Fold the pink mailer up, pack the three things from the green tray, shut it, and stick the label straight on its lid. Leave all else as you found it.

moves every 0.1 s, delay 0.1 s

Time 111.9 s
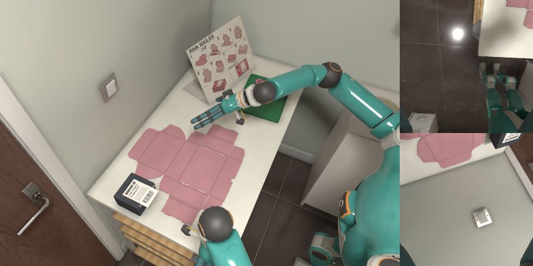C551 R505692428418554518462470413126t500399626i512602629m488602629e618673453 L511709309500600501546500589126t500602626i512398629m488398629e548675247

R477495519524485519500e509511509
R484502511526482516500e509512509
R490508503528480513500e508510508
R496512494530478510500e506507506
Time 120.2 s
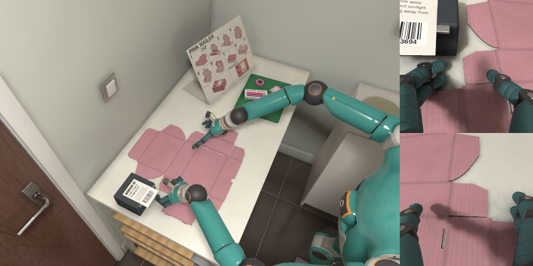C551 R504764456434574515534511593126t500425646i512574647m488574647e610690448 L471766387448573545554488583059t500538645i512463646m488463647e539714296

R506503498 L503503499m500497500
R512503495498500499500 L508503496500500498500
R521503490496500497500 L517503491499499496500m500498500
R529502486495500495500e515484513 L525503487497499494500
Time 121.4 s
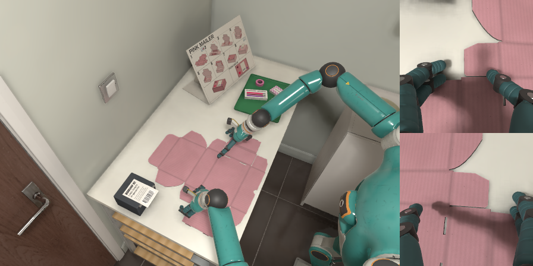C551 R533764442447585507536514592126t500425646i512574647m488574646e624677459 L496766375462584538552485584059t500539645i512463646m488462647e538712281

R529502485496500494500 L526504487496500492500m500499500e500495490
R529502486495501494500 L526504487497500493500e501497490
R529502486495501494500m500498501 L527505487497500493500
R529502486496500494500 L526505487497500493500
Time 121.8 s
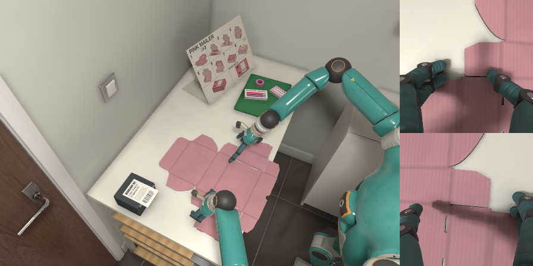C551 R545764437455589504537515592126t500425646i512574647m488574646e629674461 L507766370469589534551485585059t500539645i512463646m488463647e538710277

R529502485496500494500e511492504 L526504488497500493500m500498500
R528502486496501494500 L526504488497499493500
R523502488496501495500 L522504489497499494500
R517502492496500496500m500498502 L516504491498500495500
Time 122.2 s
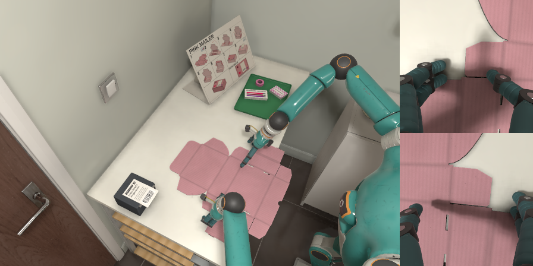C551 R557764431463593500538515591126t500425646i512574647m488574646e633671463 L517766365477592530549484586059t500539645i512463646m488463646e538710273

R510502495 L510504495m500497500
hold
R502502500499501499500 Lm500497501
R501502500m500497501 Lm500497501
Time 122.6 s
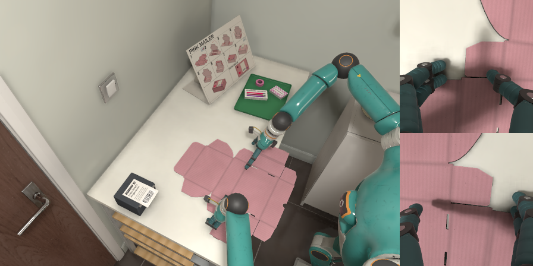C551 R560764429465594499538516591126t500425646i512574647m488575647e635670464 L520767364479593529549484586059t500539645i512463646m488463646e538709272

hold
L501503499
R500497500 L501498499m500496501
R501492499m500497500 L501492499500499499500
R501488494500503501500m500499500 L500484498501497498500
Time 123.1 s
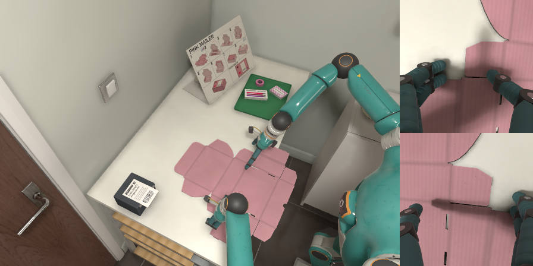C551 R560764429466594499539515591126t500425646i512574647m488574647e635670463 L520766364480594529549484586059t500539645i512463646m488463646e538709272

R502489487503506501500m500501499 L500481498502493495500m500501500
R504495476506511500500m500502499 L499484495504485490500m500502500
R505501467508515500500m500502499e467494480 L497490492506477484500
R505503462509518500500 L497494490507472481500
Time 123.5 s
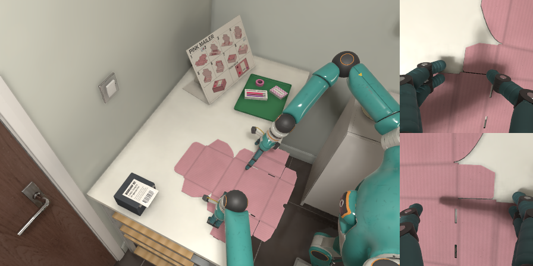C551 R562760424465594506547512587126t500425646i512574647m488573647e632667461 L520759363484594530537478590060t500539645i512463646m488460647e538707271

R506504462509518501500 L497494491508470480500
R507506462509518501500 L498495491508470480500
R506504462509518501500 L497493491507471480500
R505504463509518500500e458506454 L497494492506472479500
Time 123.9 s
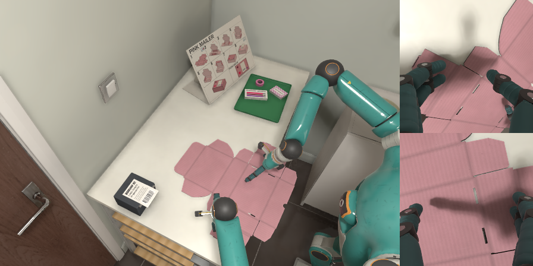C551 R565761409468591527568502574126t500425646i512574647m488574647e614668448 L519756359497593537488463592060t500539645i512463646m488461647e540707265

R505506467508516500500e465506456 L496495493504473477500
R503509478505511500500 L495496495503474475500
R502511489502506500500 L495495497502475473500
R501512497 L495496498502476473500
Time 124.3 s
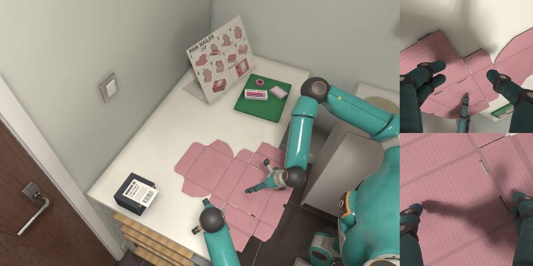C551 R567763396475587542581496558126t500425646i512574647m488574646e600671430 L518754356509590544446468578060t500539645i512463646m488461647e541709262

R501511500501500500500 L495496497502476473500
R501507500502500503500 L495497496502476473500
R502506499503500506500 L495497496502476473500
R502505499505499508500 L495497497502476473500
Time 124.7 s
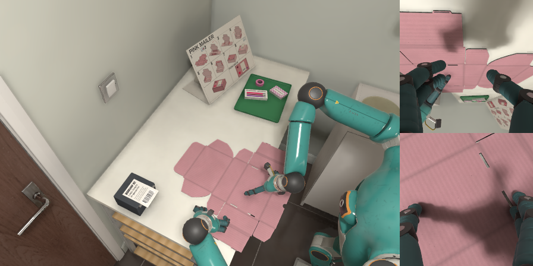C551 R567767395474585545584497555126t500424645i512574647m488574646e598674428 L516752355528579555412499547060t500539645i512463646m488461647e542711261

R503505499506499511500 L495498498502476473500
R504505499506500512500 L494501501502480472500
R503505500505500512500m500498501 L493504504504483471500
R502505500504500509500 L494507508505486471500
